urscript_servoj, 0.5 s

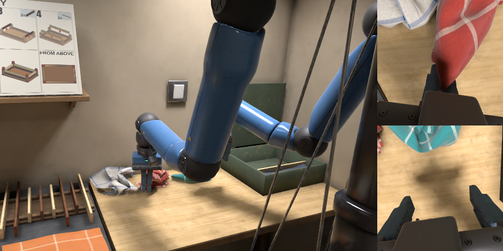R joints -27 16 94 -2 -106 25, 499 -16 133, 9 0 -100, 1 -100 0, 94. L joints 3 11 87 0 -98 -22, 508 235 57, 0 0 -100, -33 -94 0, 7. Torso joints 755. Base. Camera -424 577 549, 85 -45 -26, -45 -89 5
servoj([-0.4639, 0.2786, 1.6443, -0.0410, -1.8428, 0.4447]) # right
rq_move(0) # right
servoj([0.0468, 0.1983, 1.5186, 0.0023, -1.7125, -0.3855]) # left
rq_move(236) # left
set_torso([0.755])
set_base([0.000, 0.000, 0.0000])

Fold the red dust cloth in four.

servoj([-0.4644, 0.2781, 1.6452, -0.0415, -1.8431, 0.4450]) # right
servoj([0.0605, 0.1705, 1.5551, 0.0022, -1.7216, -0.4034]) # left
rq_move(234) # left
